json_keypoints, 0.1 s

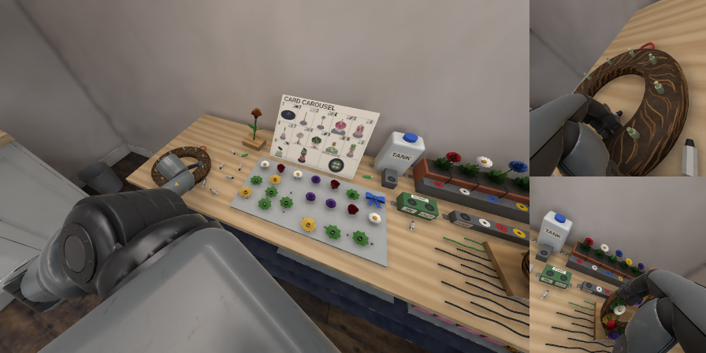R 520 -312 419, 0 0 -100, 100 0 0, 96, tips 17 -13 122, 29 106 123, 6 107 125, -18 107 121. L 209 663 22, 1 0 -100, -19 -98 0, 55, tips 16 -10 124, 27 -80 125, 6 -83 125, -14 -43 56. Base. Head 45 50. Camera 105 54 648, 46 46 -76, 71 -71 0
{"right": {"points": [519.8, -311.8, 539.2, 461.7, -311.8, 419.3, 577.7, -311.8, 419.2], "thumb": [16.8, -12.7, 121.9], "index": [29.1, 106.0, 123.5], "middle": [5.6, 107.0, 124.6], "ring": [-18.0, 106.8, 121.1]}, "left": {"points": [207.6, 662.5, 142.0, 201.6, 625.8, 21.8, 215.6, 699.8, 22.2], "thumb": [16.3, -9.8, 123.9], "index": [26.6, -80.0, 124.9], "middle": [5.6, -83.3, 125.3], "ring": [-13.6, -42.9, 56.1]}, "base": [0.0, 0.0, 0.000], "head": [0.785, 0.871]}

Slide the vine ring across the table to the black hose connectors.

{"right": {"points": [519.9, -311.5, 539.4, 461.8, -311.5, 419.5, 577.8, -311.5, 419.4]}, "left": {"points": [208.1, 662.7, 141.0, 201.2, 621.6, 21.0, 216.5, 703.6, 21.0], "thumb": [16.3, -4.9, 123.9], "index": [27.6, -86.0, 124.9], "middle": [5.6, -88.3, 125.3], "ring": [-13.6, -41.9, 58.1]}, "head": [0.784, 0.871]}
